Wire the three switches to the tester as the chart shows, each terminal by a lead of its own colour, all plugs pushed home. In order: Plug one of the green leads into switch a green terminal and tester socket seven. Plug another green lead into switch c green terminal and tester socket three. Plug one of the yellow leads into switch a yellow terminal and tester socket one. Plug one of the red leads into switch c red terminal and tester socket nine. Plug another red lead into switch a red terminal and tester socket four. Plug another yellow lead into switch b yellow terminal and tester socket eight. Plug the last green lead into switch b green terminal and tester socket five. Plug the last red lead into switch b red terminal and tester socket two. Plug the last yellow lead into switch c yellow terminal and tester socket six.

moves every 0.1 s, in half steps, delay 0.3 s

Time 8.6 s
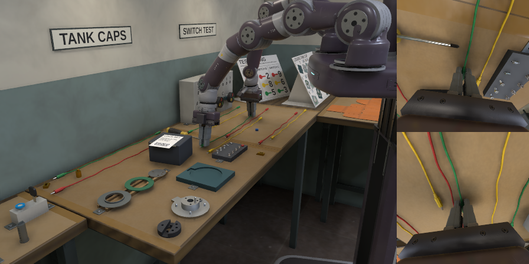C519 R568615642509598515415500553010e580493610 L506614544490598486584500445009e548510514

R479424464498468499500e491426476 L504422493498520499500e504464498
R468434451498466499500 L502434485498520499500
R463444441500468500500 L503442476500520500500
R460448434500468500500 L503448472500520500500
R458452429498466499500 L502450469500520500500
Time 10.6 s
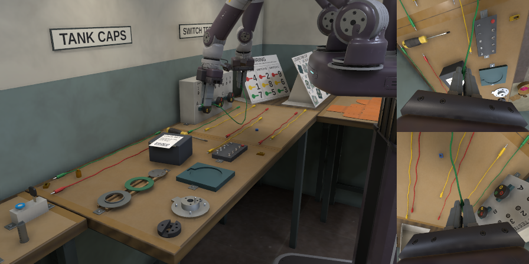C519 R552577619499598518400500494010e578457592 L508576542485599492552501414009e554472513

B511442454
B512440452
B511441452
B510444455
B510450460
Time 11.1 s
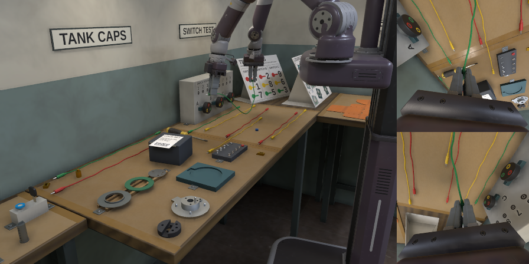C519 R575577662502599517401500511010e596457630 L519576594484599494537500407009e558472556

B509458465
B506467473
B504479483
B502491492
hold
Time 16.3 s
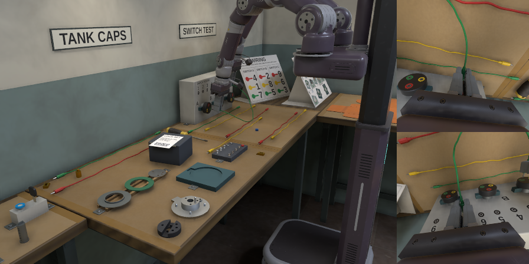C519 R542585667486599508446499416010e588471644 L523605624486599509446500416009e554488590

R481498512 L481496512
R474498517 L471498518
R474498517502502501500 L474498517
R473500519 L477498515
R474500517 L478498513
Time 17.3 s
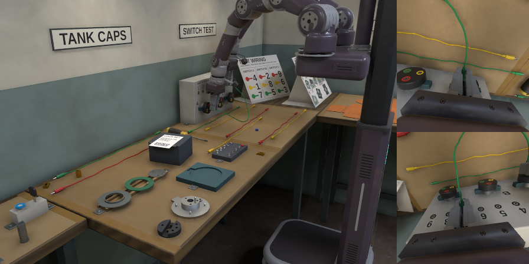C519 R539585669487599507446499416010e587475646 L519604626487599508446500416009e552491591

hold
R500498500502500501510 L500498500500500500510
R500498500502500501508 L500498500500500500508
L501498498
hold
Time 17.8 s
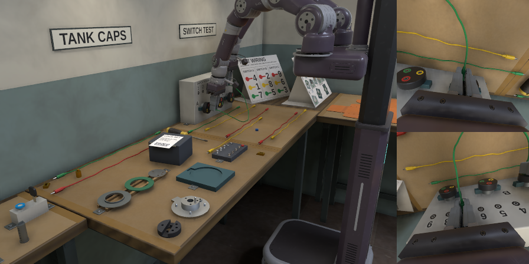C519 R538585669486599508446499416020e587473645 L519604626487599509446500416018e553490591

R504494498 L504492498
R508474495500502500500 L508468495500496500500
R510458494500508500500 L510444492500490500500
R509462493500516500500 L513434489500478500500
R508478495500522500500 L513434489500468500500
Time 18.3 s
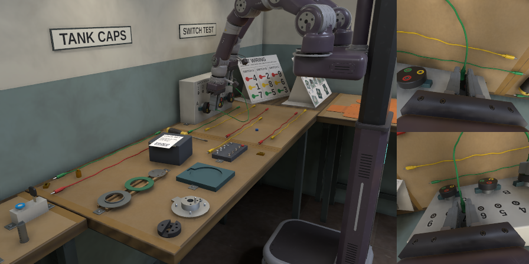C519 R539583669486599509445500416018e588471645 L520602626486599509447500415017e553487590

R506488497500526500500 L512436488499464502500
R508490498500528500500 L511440490499464502500
R510490499500526500500 L508444486498462499500
R513492501502526501500 L501450482498462499500
R518496506502526501500 L492462474500464500500
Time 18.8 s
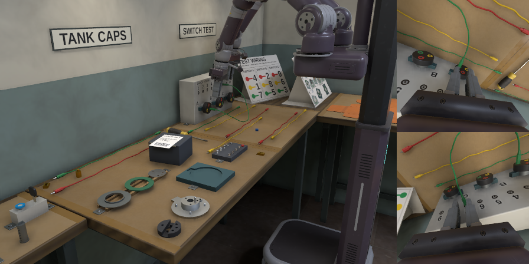C519 R541577668488599511429499430018e590466642 L523584623483598505472500404017e559472587

R522500513500526500500 L482474468500464500500
R528504519500526500500 L469486463500464500500
R533504522500528500500 L460498458500464500500
R537502524500528500500 L457502454500462500500
R536500526500526500500 L458500452499462502500
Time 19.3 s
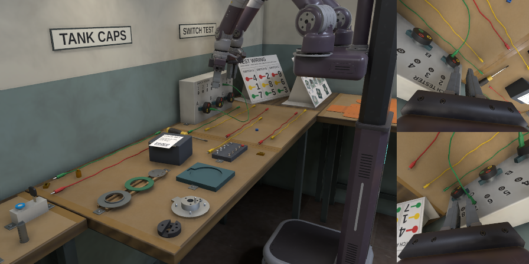C519 R546577671491599514413499450018e591465643 L519575616483599499508500400017e559466582

R537500524502526501500 L458500452497464501500
R537502524502526501500 L457500454500464500500
R535508523501526498500 L461506456499464502500
R532514521501526498500 L463514460499464502500
R528522519500526500500 L466524464499464502500
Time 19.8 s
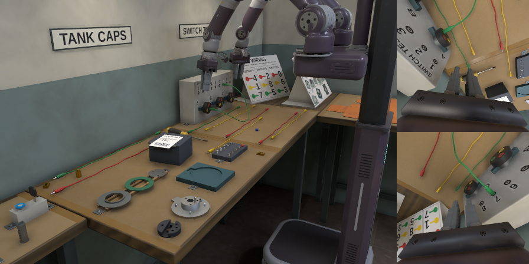C519 R556578678495598517403499474018e595464648 L506576604485599493543500410017e551468576

R527530518500526500500 L469532466499464502500
R525540517502526501500 L473540468500464500500
R524552514502526501500 L475550471500466500500
R519570511500524500500 L479570476499470502500
R516584509500518500500 L485584482501476503500
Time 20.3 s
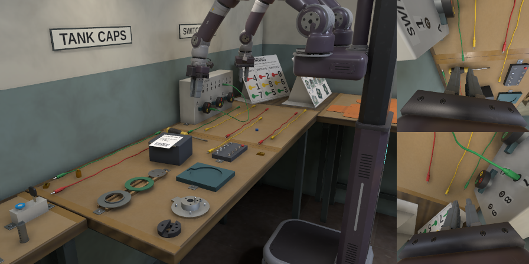C519 R563585684500598517400500500018e595469653 L496584594489599488572499430017e543477573

R509578505502510501500 L493578489501486503500
R504560500 L499560495
R503530499 L501532498
R503508499 L503508499502500501500
R501498498500500500500
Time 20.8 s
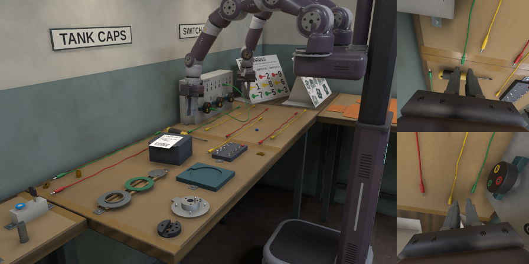C519 R567606686502598518401500514018e592486657 L492604590491598485583499445017e537495573

hold
hold
R503500499493506500524 L500506500500502500500
R505502499485512503500 L501516498499504502500
R505504499479518504500 L501524498499506502500
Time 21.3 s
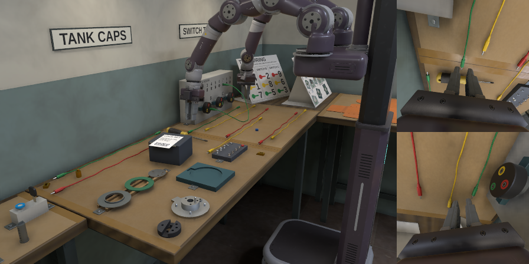C519 R567607686502598518401500514018e592487657 L492605589491599486583500445017e537496573

R504504498475520506500 L501526498500506500500
R503504499474522508500 L501524498500504500500
R501502498473522510500 L501522498500504500500
R501502498473522510500 L501520498
R501502498475522511500 L501516498
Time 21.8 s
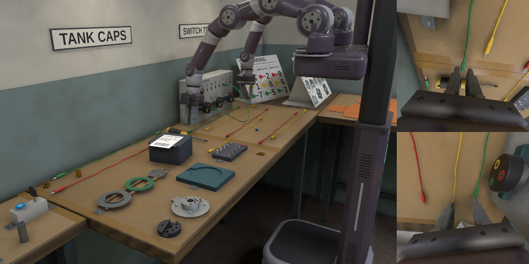C519 R567608686499600498405500531042e595489664 L492612589490598486581500441017e536502574

R501502498476522514500 L503514499
R497504498477522512500 L503512499
R479514497482516510500 L501510498
R462526494489510507500 L500506500
R465534496 L501504498
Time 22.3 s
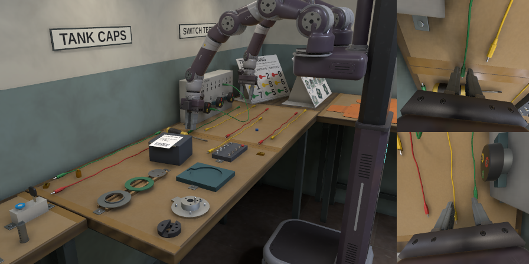C519 R566609686486596476414500550042e601495672 L492617589490598486580500440017e536507574

R480536495499502502500 L501504498
R490528497 L501502498
R499518497 L503502499
R503512499 L504502498
R503510499 L501502498
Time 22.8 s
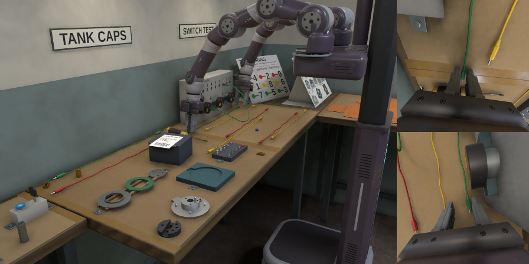C519 R559618685482594471416500554042e599507672 L492619590490598486580500440017e536508574

R501506498
hold
L501502498
hold
R501502498500500500476
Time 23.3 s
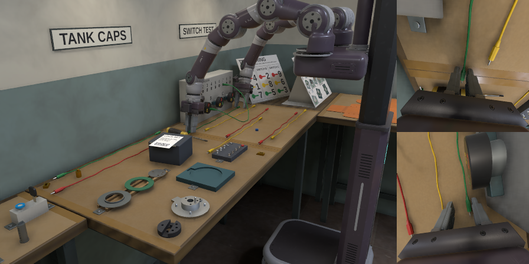C519 R559620685481594471416500554042e599509672 L492619590490598486580500440017e536509574

R501500498 L501500498
R501498498 L501498498
L501496498
hold
R504498498502494501500 L502498497499496502500
R508498498500488500500 L505498496499492502500
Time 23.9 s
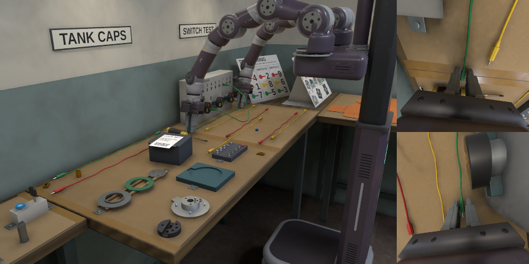C519 R559620685481594471416500554018e599509672 L492619590490598486580500440017e536509574

R511498497500486500500 L505498496500490500500
R510498499500486500500 L504498498500492500500
R510498499500486500500 L504500498500496500500
R510498499500486500500 L504502498
R510498499500486500500
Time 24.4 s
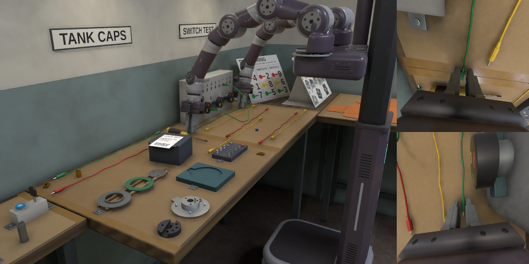C519 R561620685484594470412500547018e599509672 L492619589490598485584500445017e536509574

R510498499500486500500
R508498498500486500500 L501502498
R508498498500486500500
R511500497500486500500
R511500497500486500500
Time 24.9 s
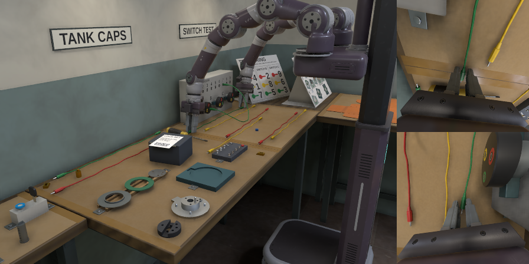C519 R563620685488594468406500535018e599510673 L493619589490598485584500446017e536509574

R511500497501486498500
R510500499503486499500
R508502498505488499500
R508502498511490497500
R506504497522494494500
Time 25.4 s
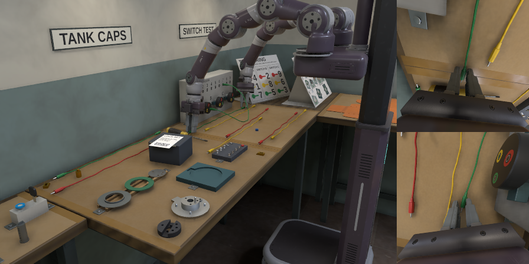C519 R565620685492594467402500522018e599510673 L493619589490598485584500446017e536509574

R505506496529498494500
R505508496534500494500
R506510494536500494500
R506510494535500493500
R505510491532500493500
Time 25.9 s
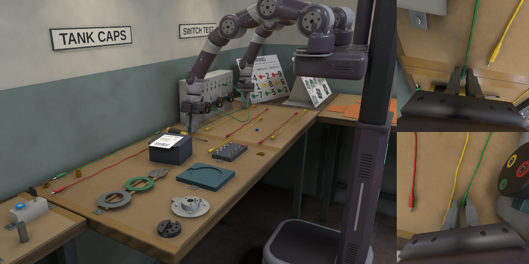C519 R566619686497599484401499516018e595502668 L493619589490598485584500446017e536509574

R501506494526500495500
R498498496520500498500
R499500497512500500500
R501502498504500500500
R501502498
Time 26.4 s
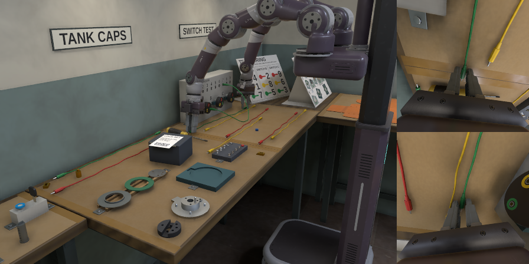C519 R567621685503599513401500515018e590500659 L493619589490598485584500446017e536509574

hold
hold
hold
hold
R499500486 L504498505
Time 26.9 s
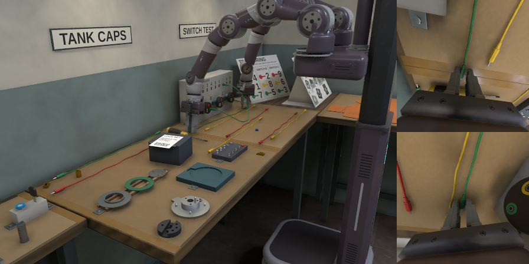C519 R567621685503599517401500516018e590500658 L493619589490598485584500446017e536509574

R498498476 L507496509
R500500481 L505498508
R502504492 L503502502
L503502499
hold
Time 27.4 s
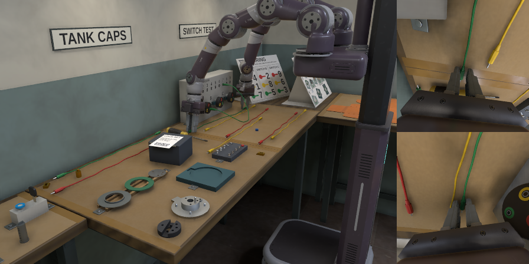C519 R566621682503598517401500515018e589499656 L493619590490598485584500446017e537509575

hold
R501500494
R501498491
R501500494
R501504498
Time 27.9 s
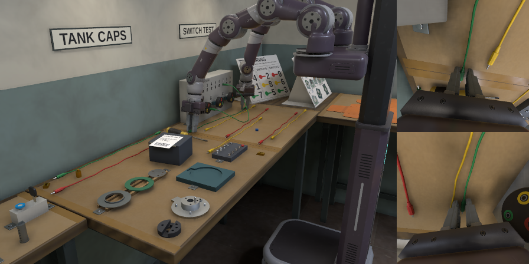C519 R566621682503598517401500515018e589500656 L493619591490598485584500446017e537509575

hold
hold
R501504498500500500482 L503502499500500500482
hold
hold
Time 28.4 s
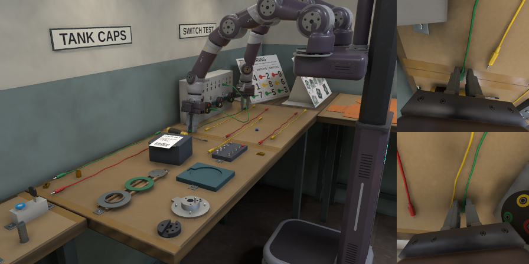C519 R566621681503599517401500515018e589500656 L493619591490598485584500446017e537509575

hold
R504488498 L506488497
R510462492 L513460494
R526436480 L527432486
R548422466 L551420472
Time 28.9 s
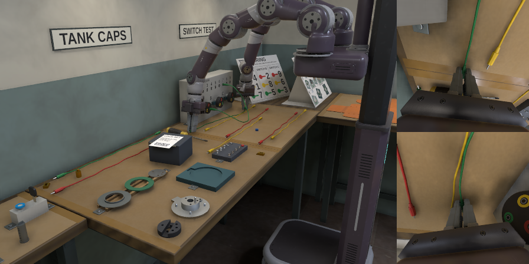C519 R566620681503599517401500515010e589499655 L494619591490598485584500446009e537508575

R566426455 L568426459
R580444447 L581442450
R586460444 L587458447
R590472442e553462466 L591470444
R591476440 L594474444499500497500
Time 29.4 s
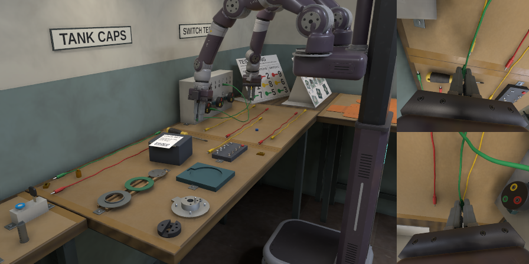C519 R577603673502598517401499515010e598479649 L505602584489598486584501446009e543484571

R591474440498498499500 L593472445499504497500
R575464447500492500500 L582462455498512499500
R552450459501484498500 L562448474498522499500
R519450476499478497500 L536446502499528497500
R484462500499474497500 L511458532499534497500
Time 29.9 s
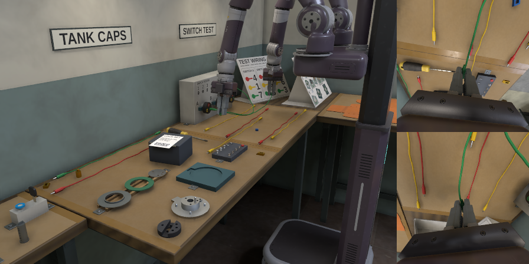C519 R600594657502598517401499514010e617469636 L529593569489598486583501444009e557469563

R461474514499474497500 L495472555498536499500
R453482521498474499500 L491480567500536500500
R453486521500474500500 L491482571500538500500
R453488521502474501500 L491484571500538500500
R450490522502472501500 L491486571503536499500
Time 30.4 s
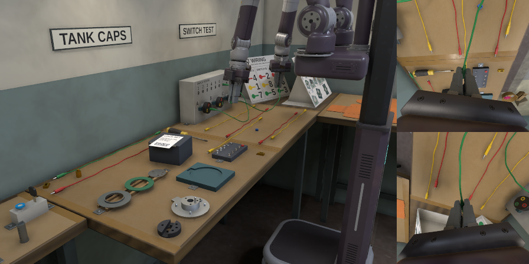C519 R599584655499598517400500491010e615459636 L535582576486598488562500422009e563460567

R447492522499472502500 L491486574503536499500
R447492522499474502500 L490488576502536501500
R449492523502474501500 L490490576502536501500
R447490522502474501500 L490488576500536500500
R446490524500474500500 L490488573500536500500
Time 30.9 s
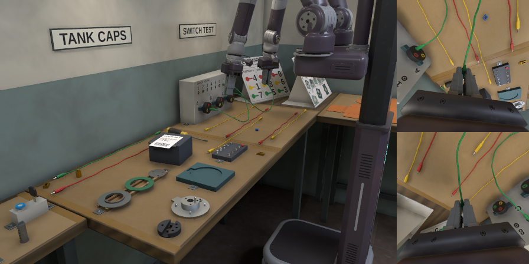C519 R585582662494599516406500465010e605458642 L533578596483598494531499405009e564460577

R448492525500472500500 L490488573503536499500
R448494525502472501500 L490488573503536499500
R451498520501472503500 L491492567502538501500
R456510516501472503500 L490496557502538501500
R467530513502472501500 L486502543500536500500
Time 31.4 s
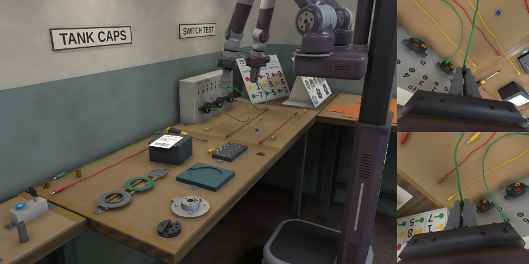C519 R570581668491599514418501443010e597458648 L529575618482598500496500400009e564462585

R479550508500474500500 L483510529500536500500
R484564507500474500500 L482516519502536501500
R488572505502474501500 L482520515502536501500
R492570502501478503500 L485526510502528501500
R495562501499488502500 L488530505502514501500
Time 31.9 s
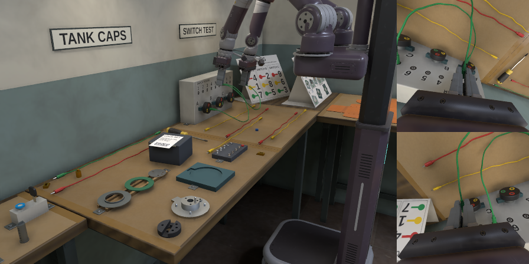C519 R561590673487599511435500424010e591470652 L526576631483598506461499408009e562468589

R497542501 L495526501500506500500
R500516500500498500500
L501500498
hold
R502498497
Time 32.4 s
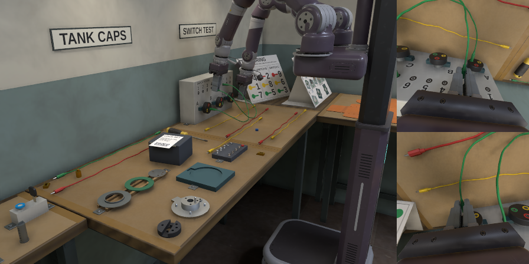C519 R559606674486599509446500416010e587482656 L522584634485598510446500416009e559474591

hold
hold
hold
hold
R496496502501500503500 L494498503
R492496505 L485498510501498498500
